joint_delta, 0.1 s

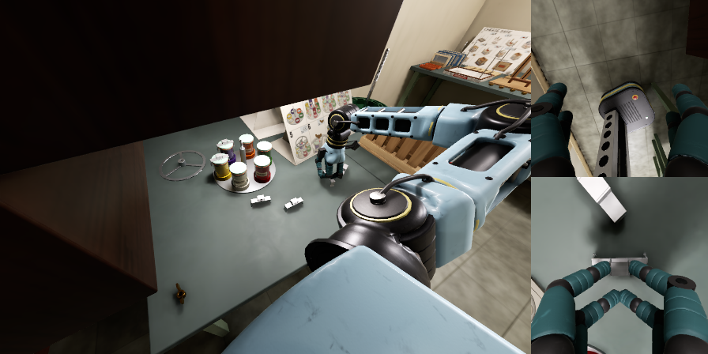R joints 60 117 -79 110 -82 71 25, 267 -558 39, 0 0 -100, -85 53 0, 16, tips 18 -16 130, 19 17 130, -19 6 127, -19 -5 127. L joints 88 133 -78 130 -82 97 -33, 202 497 132, 0 0 -100, 87 -50 0, 112, tips 19 66 131, 19 -66 131, -19 -66 131, -19 66 131. Torso joints 594. Base. Head -47 46. Camera 105 -59 515, 47 -51 -72, -73 -68 0

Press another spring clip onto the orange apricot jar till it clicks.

R511520565506527572492485t500515494i500477490m500489494r500510494 B500500500 E501500
